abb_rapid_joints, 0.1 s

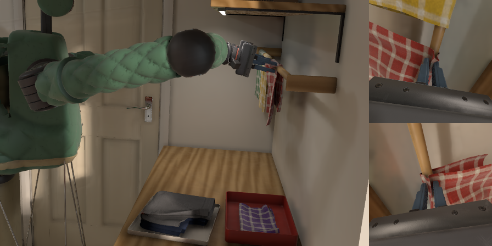R joints 112 45 -102 119 27 -87 4, 846 -187 1374, 94 -26 -21, -20 6 -98, 14. L joints 91 35 -77 110 24 -64 -20, 899 4 1374, 94 -27 -21, 20 -5 98, 8. Torso joints 752. Base. Camera 251 -1641 1529, 19 95 -23, 98 -18 5
T_ROB_R: MoveAbsJ [112.5,44.6,-102.0,119.5,27.2,-87.3,3.8], vmax, fine, tool0;
T_ROB_R: g_MoveTo 14.3;
T_ROB_L: MoveAbsJ [90.8,35.1,-77.3,110.3,24.4,-64.1,-19.6], vmax, fine, tool0;
T_ROB_L: g_MoveTo 8.5;
Set_torso [751.7];
Set_base [0.0,0.0,0.0];

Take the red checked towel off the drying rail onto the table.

T_ROB_R: MoveAbsJ [112.6,44.7,-101.9,120.0,27.3,-87.7,3.8], vmax, fine, tool0;
T_ROB_R: g_MoveTo 7.2;
T_ROB_L: MoveAbsJ [90.9,35.4,-77.1,110.9,24.6,-64.5,-19.6], vmax, fine, tool0;
T_ROB_L: g_MoveTo 4.1;
Set_base [0.1,0.0,0.0];
